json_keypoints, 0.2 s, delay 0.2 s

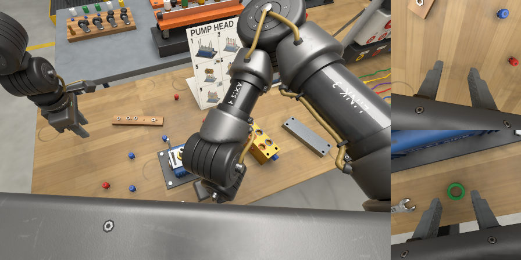R 236 -40 52, 7 4 -100, 39 -92 0, 45. L 383 359 140, 0 0 -100, -92 -39 0, 39. Base. Head 3 60. Camera 117 4 622, 50 2 -87, 5 -100 0
{"right": {"points": [226.9, -44.7, 171.6, 223.3, -10.6, 52.1, 248.3, -70.1, 51.8]}, "left": {"points": [382.4, 358.5, 260.2, 355.6, 347.3, 140.1, 409.5, 370.4, 140.3]}, "base": [0.0, 0.0, 0.000], "head": [0.050, 1.051]}

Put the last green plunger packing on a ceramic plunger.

{"right": {"points": [227.1, -45.5, 164.5, 223.5, -11.4, 45.0, 248.5, -70.9, 44.7]}, "left": {"points": [382.4, 358.3, 260.4, 356.0, 347.2, 140.3, 409.3, 370.1, 140.5]}, "base": [-0.1, 0.0, 0.001]}
